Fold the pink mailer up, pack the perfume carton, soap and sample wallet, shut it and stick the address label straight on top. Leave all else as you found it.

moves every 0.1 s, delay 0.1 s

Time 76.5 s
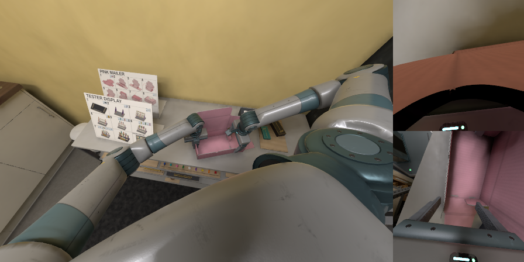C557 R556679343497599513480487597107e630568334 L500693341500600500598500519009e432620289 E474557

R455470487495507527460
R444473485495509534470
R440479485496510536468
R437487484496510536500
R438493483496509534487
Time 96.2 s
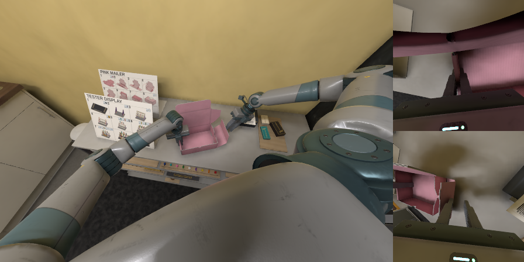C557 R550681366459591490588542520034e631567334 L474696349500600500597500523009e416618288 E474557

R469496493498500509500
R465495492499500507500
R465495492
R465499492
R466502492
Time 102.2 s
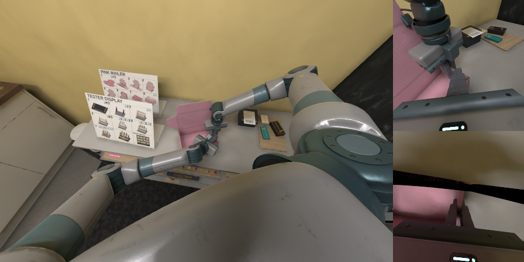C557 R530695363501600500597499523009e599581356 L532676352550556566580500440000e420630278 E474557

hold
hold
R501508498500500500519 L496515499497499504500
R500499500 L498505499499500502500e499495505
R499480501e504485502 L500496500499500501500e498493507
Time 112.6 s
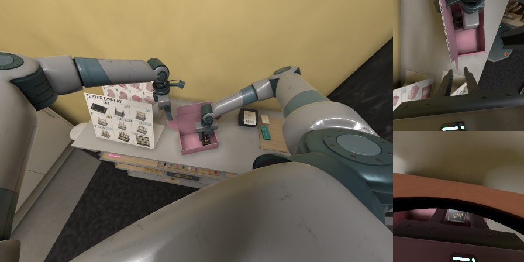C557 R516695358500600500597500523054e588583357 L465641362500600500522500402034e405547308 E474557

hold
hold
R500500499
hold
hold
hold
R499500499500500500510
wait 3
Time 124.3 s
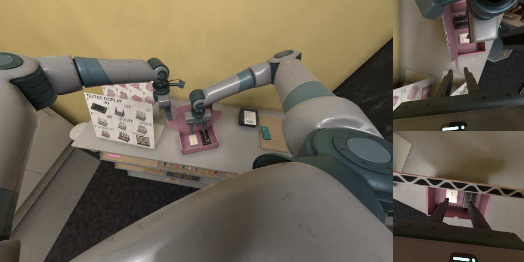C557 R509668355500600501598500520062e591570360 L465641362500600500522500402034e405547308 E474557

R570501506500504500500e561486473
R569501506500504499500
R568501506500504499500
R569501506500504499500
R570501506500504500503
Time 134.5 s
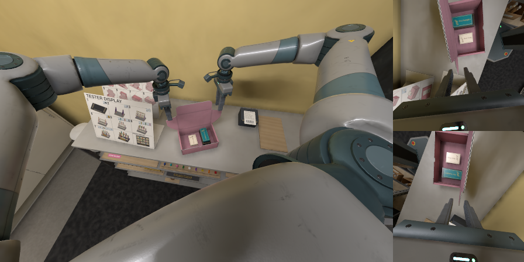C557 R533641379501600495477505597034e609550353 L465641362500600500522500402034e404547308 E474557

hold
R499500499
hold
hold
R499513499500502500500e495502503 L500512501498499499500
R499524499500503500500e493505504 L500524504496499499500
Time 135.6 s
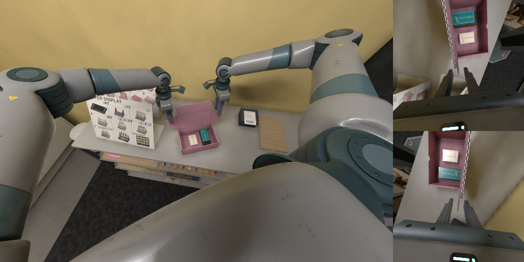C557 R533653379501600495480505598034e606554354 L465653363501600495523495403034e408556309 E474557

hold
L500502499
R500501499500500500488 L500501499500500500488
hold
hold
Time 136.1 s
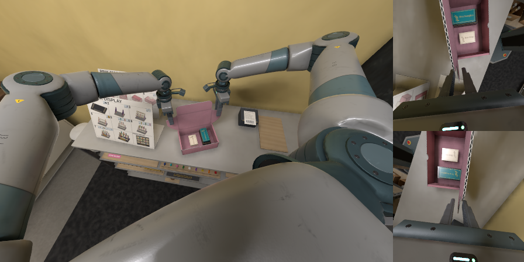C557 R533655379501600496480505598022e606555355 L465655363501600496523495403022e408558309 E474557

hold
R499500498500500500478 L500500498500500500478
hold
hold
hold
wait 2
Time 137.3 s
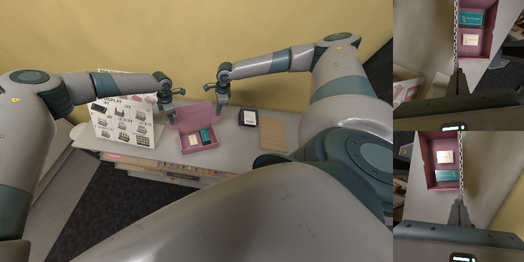C557 R533654377501600498500502600002e608555354 L466654361500600498545498411002e407556309 E474557

R497501479508543503500 L510501481508457501500
R496503477509544505500 L512503481510456500500
R495504477511543506500e509509494 L514505481512457499500e491516495
R494506477512542508500e507511494 L515506482514458497500e489533494
R492507479512541510500e504514496 L515507483515458496500e493537494
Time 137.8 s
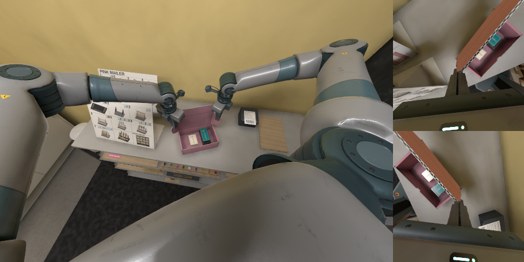C557 R532656367497599514566491575002e613559350 L471656353496599514592509463002e403557307 E474557

R491508481512539512500 L514508486516461495500
R492509482512536513500 L514509488516464494500
R493508485511531513500 L513509490515469493500
R494508487510527512500 L512509491514473493500
R495511487513519511500 L508511490517481495500
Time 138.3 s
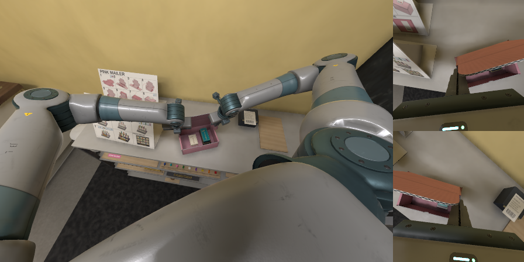C557 R529659361491593535595498530002e614569348 L477659348491593535598503517002e405570306 E474557

R498514486518512510500 L506515487521488499500
R500518485523505508500e495539492 L505518485525494502500e515533497
R502520485525502507500e493543490 L504520485526498504500
R502521487525501506500 L503522487526500505500
R502520490524501506500 L503522488525500506500
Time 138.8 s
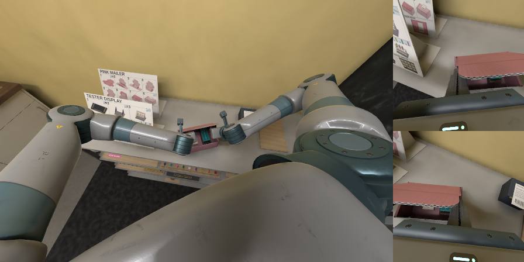C557 R529666355484574565598503520002e612587344 L479666344484575565596497527002e411585305 E474557

R501518492521500505500 L502520490522500505500
R500515494517500504500 L501516492517500504500
R499509496511500502500 L500511495511500503500e508523491
hold
hold
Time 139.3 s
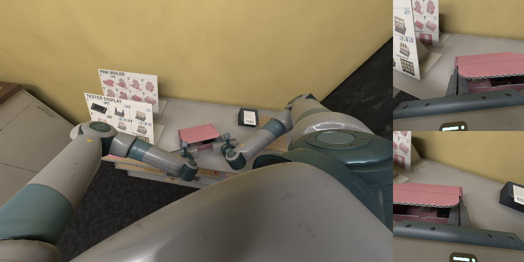C557 R530673353480555581598504521002e608601338 L480672341480556581596496527002e418599301 E474557

R499500499
hold
L500502498500500500515
hold
hold
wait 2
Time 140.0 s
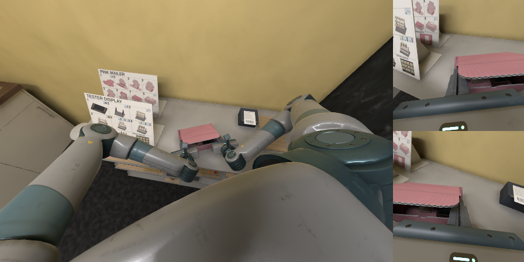C557 R530673353480555581598504521002e608601338 L480672341480556581596495527006e418599301 E474557

hold
L499500498
L502492488
L505483474e503499502
L508476464e506500502
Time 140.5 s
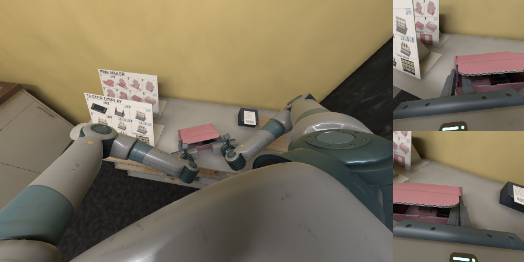C557 R530672353480556581598504521002e608601338 L480671339480556581596496527017e418599301 E474557

L507475462500501500500e507500502
L489476470499503502500e489490502
L466477480497506505500e467474502
L461472495493513510500e458449509
L473464507489521515500e465424517
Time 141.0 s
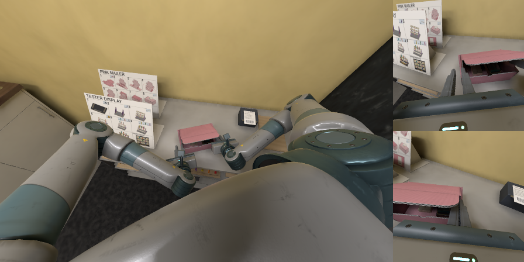C557 R529672353481556581598504521002e608601339 L474658326484558580598502519017e411592302 E474557

L490458514485527519500e477407520
L498457517484529521540e485400516
L504462516484530522540e494401511
L510470516484530521540e505406507
L520481515484530521540e519420506
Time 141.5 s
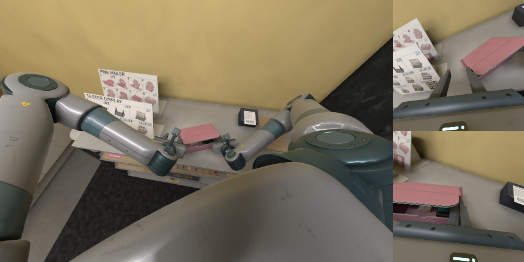C557 R530672353481556581598504521002e609601339 L473641334496573568591531472058e406550309 E474557

L529490517484530521532e534433506
L537500517483530521500e547446507
L541504518484529521500e547466508
L543507517484529521500e539492508
Re499498503 L543508516484529520500e531516509
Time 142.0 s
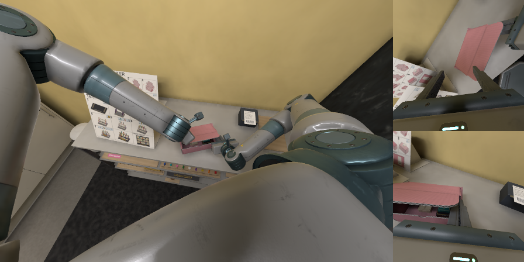C557 R530672353481556581598504521002e608601339 L488640342496587549555543428090e424530312 E474557

L537512510486526518500e525531509
L531517503488522514500e520538508
L519516497493514509500e513533505
L509509497497507504500
L502503498
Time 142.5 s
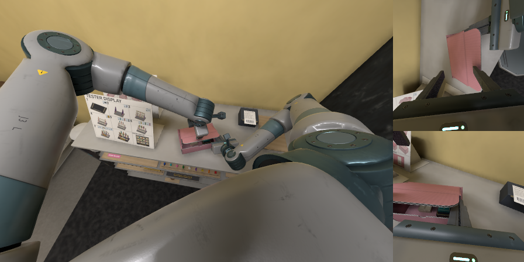C557 R529671353481556581598504521002e608600339 L501644345491593536523537410090e432542315 E474557

hold
hold
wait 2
L498501499
hold
hold
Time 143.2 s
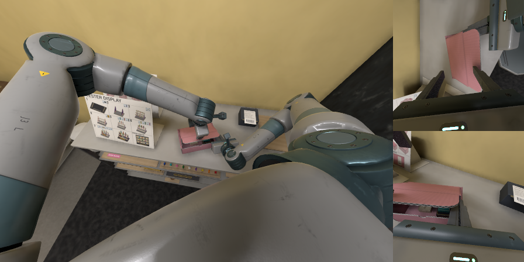C557 R529671353481556581598504521002e608600339 L501644345491593536523537410090e432542315 E474557

hold
R499500499500500500515
hold
hold
hold
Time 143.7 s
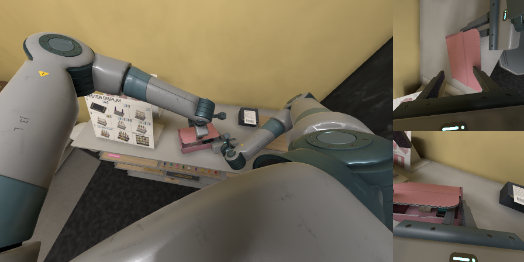C557 R529671353481556581598504521017e608600339 L501644345491593536523537410090e432542315 E474557

R500500498
R502494490
R505487479 L499501499500501501500
R506482472 L499502498
R508483472 L499504496
R522488485e528491484 L500506494
R542494500e550469478 L500509493e496513500
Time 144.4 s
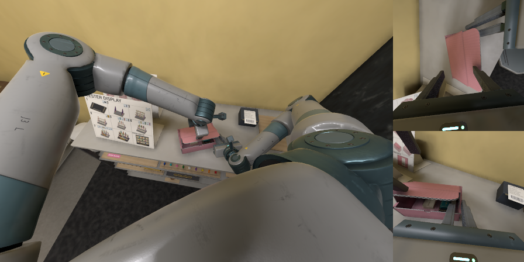C557 R532665345481556580598504521017e612601336 L500645345491593536522538410090e433542315 E474557

R550497520500495500500e564440477 L501515492496501499500e493519500
R545497535499488500497e565422476 L502523490492501498500
R524497546497480499500e554421477 L502531488488500497500
R503496550495475498500e539433479 L502538487486500496500
R488495552495472498500 L501542488486500496500
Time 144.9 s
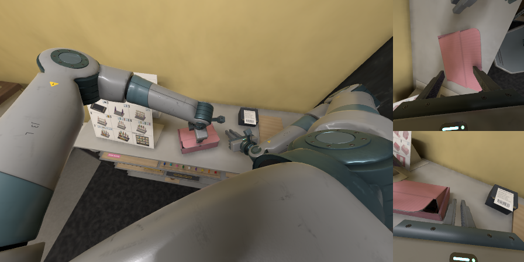C557 R548663357469558576593504536014e636573326 L501654341493596527522527406090e430553315 E474557

R481495553495470498500 L501544490486500496500
R478496550495470498496 L500543492487500497500
R473497543494470498500 L500539494489500497500
R470498534494470498500 L500534496491500498497
R465499524495472499500 L499525497496500499500
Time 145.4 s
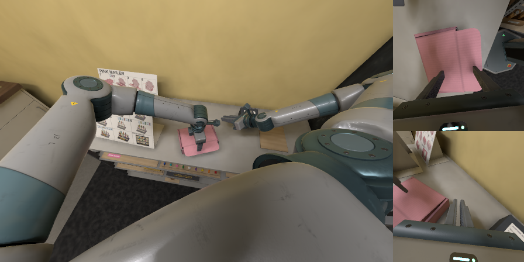C557 R540662380443565550569505572010e638563326 L502672338499600506523506403090e429568314 E474557

R463500515496475499500 L499515499503500501500e503513498
R463502508497477499500 L499508499508500502500e500510498
R462504504497477498497 L499507500511500502496e498513497
R452508498496472498500e439481554 L498508501513500503500e499517496
R441510493495468497494e423484558 L498509503516500504494e500522495
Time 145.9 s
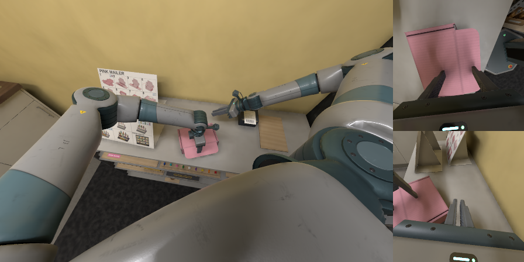C557 R524663386430568521536509593003e621556345 L502677338497599512523512403083e429574313 E474557

R433512490494466497500e416494554 L498508505518500504500e500527493
R433515488494466497500e418509543 L498508504517500504500e501526493
R439522486494468497500e425527532 L499508498e502521494
R451531485496473497500e439541519 L501509490503500501522
R473543482498484498500e464549506 L502508486497500499500
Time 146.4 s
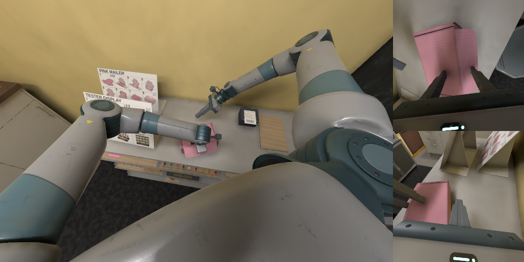C557 R496669382432570479487517598000e587562363 L502678338492594532522533408078e430583310 E474557

R491545482499493499500e483544498 L503506485493500498540
R501532486e497528495 L503503487492500498500
L503499492493500499500
hold
hold
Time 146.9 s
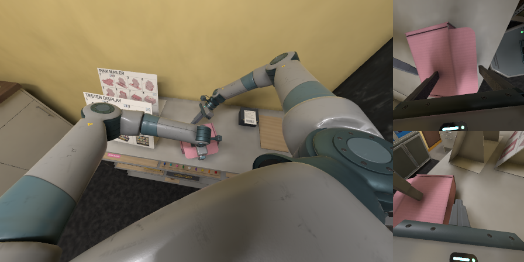C557 R492683376436571470477519595000e583574362 L503680334494597524523525406126e429583309 E474557

hold
hold
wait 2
R501500498
hold
hold
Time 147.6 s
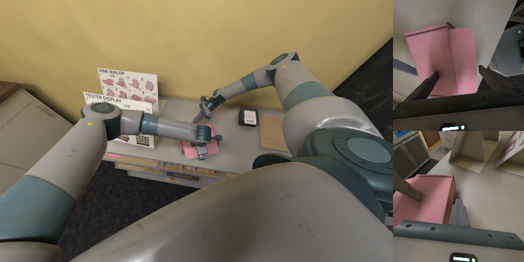C557 R492683376436571471477519596000e583574362 L503680333494597524522525406126e429583309 E474557

hold
R503500493500501500500 L500501500499501499500
R506500488 L500500503500502499500
R506500487 L500498506
R503500491500501500500 L499496508500501500500
L498494509
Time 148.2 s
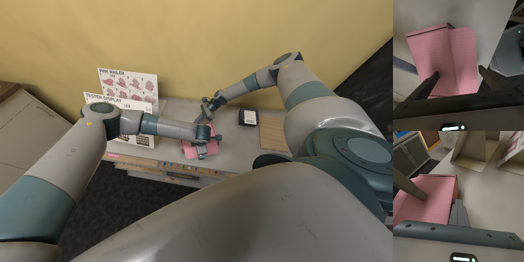C557 R494683373436571471478519596000e586573361 L503679335495597524521525405125e429583310 E474557

L497493509502500500500
L497491510503500500500
L497490511504500501500
L497490512
L497489513504499501490
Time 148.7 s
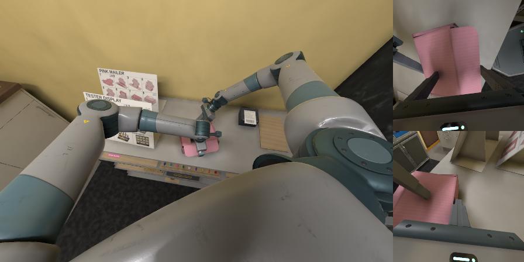C557 R494683373435571473479518596000e587572361 L503676339494596526521527406127e428580310 E474557

L496489514504499501500
L495490514504500501489
L495492514504500501500
L495495514503500500490
L495496516504499500500
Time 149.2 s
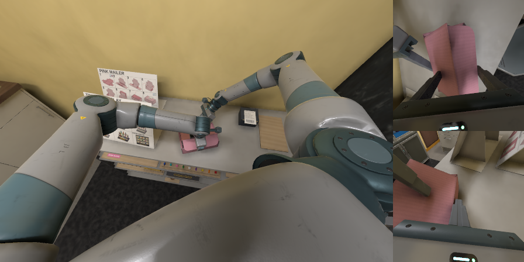C557 R494683373435571473479518596000e587572361 L501671344493595530520531407103e428577311 E474557

L495500516503500500490
L496502516501500500486
L496506514
L497506510
hold
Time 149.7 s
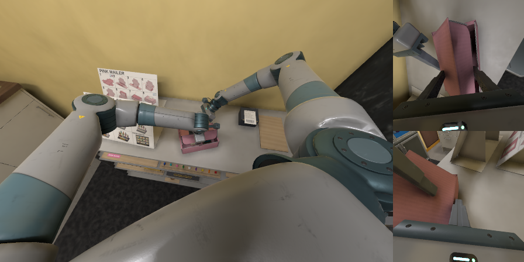C557 R494683373435571472479518596000e587573361 L500672351493594532520533408087e428577311 E474557

L499500501500500500500
hold
hold
L500501499498501500500
L501501497496502499490
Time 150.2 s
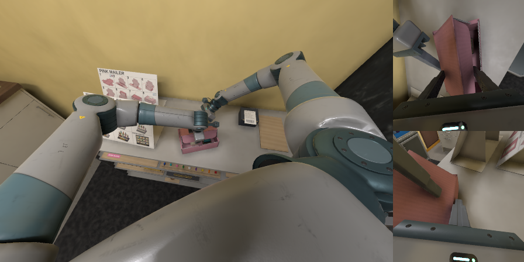C557 R494683373435571472479518596000e587573361 L499672352493595531520532408087e428577311 E474557

L501501494494502498500e499496501
L502503488493501498495
L502504486491500498500
L502506486488500498500
L501508487487500498500
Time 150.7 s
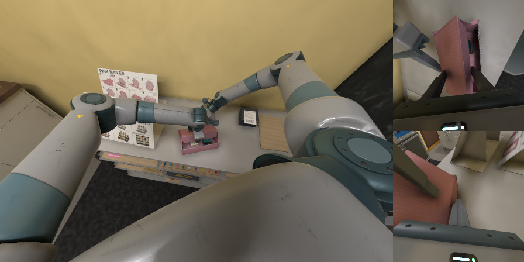C557 R494683372435571472479519596000e587573361 L500671350495597525520526405076e427576312 E474557

R500500500 L501508488487500498509
R500500504500501500500 L502508488488500498500
R500499510 L502507488489500498509
R499495515500502500500 L502508487489500498500
R498487517 L502508487490500498512
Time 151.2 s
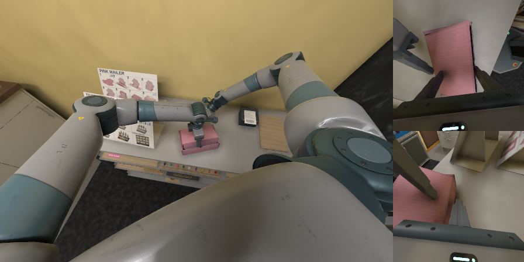C557 R494683375435571472480519596000e586573361 L501673346498600508520508402096e428578311 E474557

R503469517 L502511487492500498500
R510453516 L501511489495500499508
R518443514e526464496 L500510491
R522445511 L500509494
R517462506
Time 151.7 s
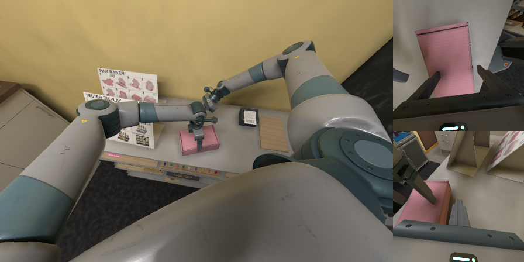C557 R498666382435571473481519596000e594560360 L502676343500600501520501402117e428581310 E474557

L500506495
R501496499500499500500
hold
hold
R515499494493511505510 L500488495
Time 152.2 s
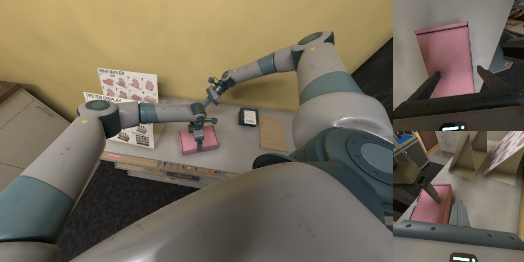C557 R501658384435571473480519596000e596557360 L502677343500600502521502402117e428581310 E474557

R531496489486523510509 L499471495497500499496e495480505
R544495486481532514500 L499457498498496499500
R547494485481534516500 L498455500499490500490
R547495486481534516503 L495467502500480500500
R546496488480533515506 L490480505500472500490
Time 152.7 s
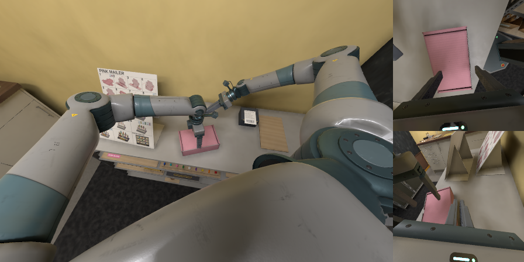C557 R515657379417554487511539591008e621565343 L501663343500600500528500404103e424572312 E474557

R546496489480533515500 L488490507500467499500
R547496489480533515504 L488493508500466499491
R549497489481533515500 L489495508501466500500e494498499
R550497490481533516503 L490494508501466500490e494497499
R551498490481534516500 L490494508501466500500e494497499
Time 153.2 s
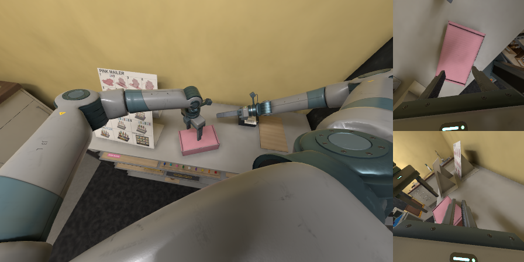C557 R537655375408534519539569561021e640566323 L497658346501600501571500429074e420571311 E474557

R552498491480534515504 L489494508501466500490e495499499
R552499490480534515500 L489494508501466500500e495499499
R553500490480534515503 L489494508501465500490e496499499
R554501489480534515500 L489494508501465499500e495499499
R555501489481534515504 L489494508501465499490
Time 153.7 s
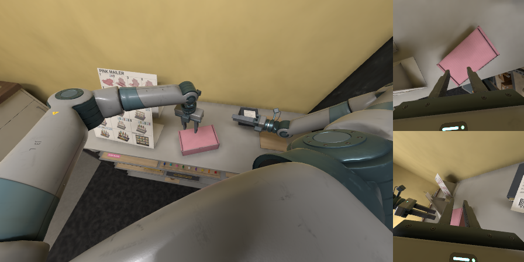C557 R560654371421526556540591514028e647560313 L492655351500600502597501475054e417571311 E474557

R555502488481533515500 L489494508501466500500
R555503487481533515503 L490494507501468500500
R556509488481533515500 L493496504501478500500
R556518489482531514500 L496499501
R549535496486524510500 L499500499500497500500
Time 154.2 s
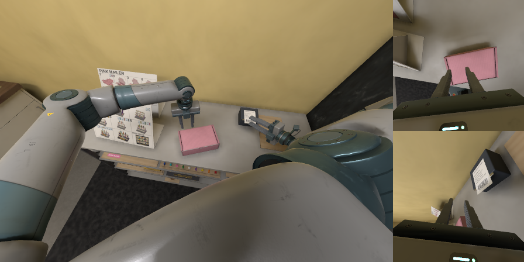C557 R585656366451532581513595470035e649556309 L488652354499600503598500521044e415571310 E474557

R538547503491515506500
R522540505496507503500
hold
hold
hold
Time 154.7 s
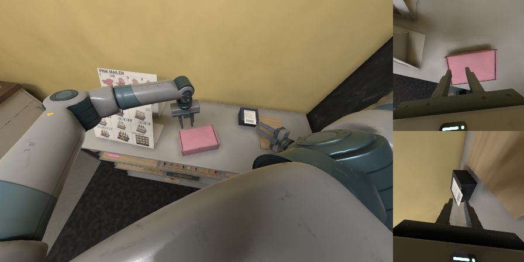C557 R598670367462538585499591459035e647564311 L488652354499600503598500522044e415571310 E474557

hold
R499501499
hold
R496504507
R490510520
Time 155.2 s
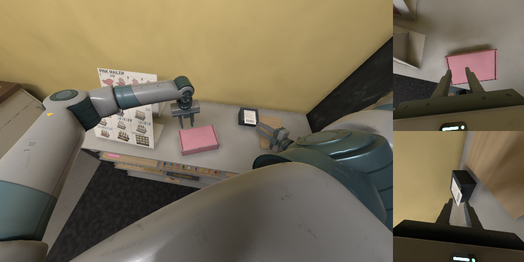C557 R598670367463538585499591459035e647564312 L488652354499600503598500522044e415571310 E474557

R486513529500501499497
R486514530
R490510522
R494506510500500500500e495504507
R498502502
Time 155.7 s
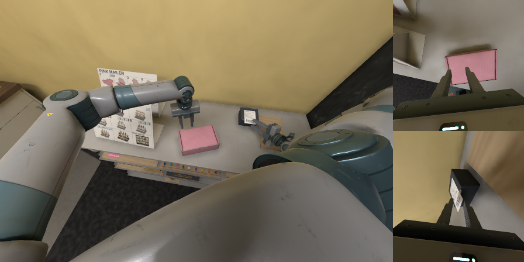C557 R593675378464538585500591459032e644570315 L488652354499600503598500522044e416571310 E474557

hold
R500500499500500500492
hold
hold
hold
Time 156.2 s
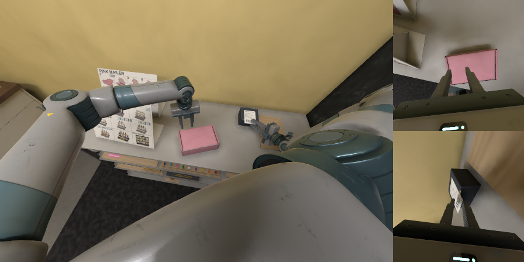C557 R593676379463538585500591459024e643570316 L488652354499600503598500522044e415571310 E474557

R499500498500500500476
hold
hold
hold
R499505497
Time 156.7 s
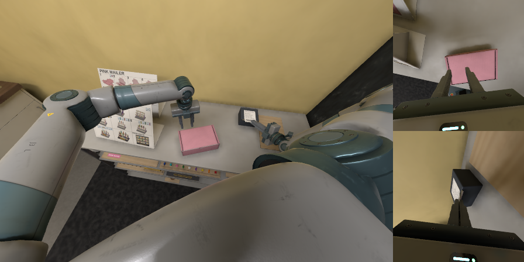C557 R593674379463536586499592461001e643570317 L488652354499600503598500522044e416571310 E474557

hold
hold
R499499497
R499493497
R499485497
